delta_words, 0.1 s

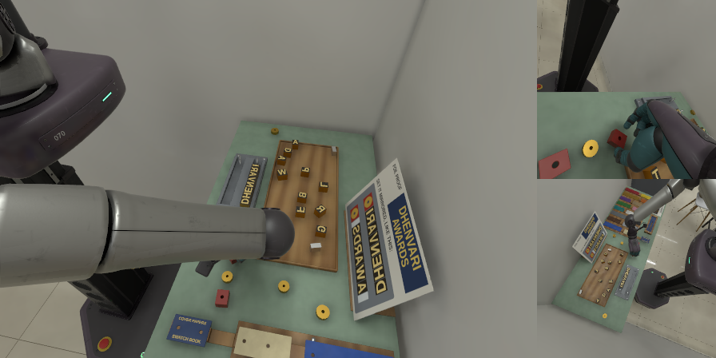R -72 572 311, 0 100 0, -57 0 82, 21, tips 15 21 124, 15 72 126, 6 43 74, -10 40 66, -21 39 59. Base. Camera 610, 1 73 68, 100 -1 0

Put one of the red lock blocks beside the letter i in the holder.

R right 1 down 12 away 1 tipright 1 close 6t500504501i500494500m500500500r500500500l500500500 B500500500
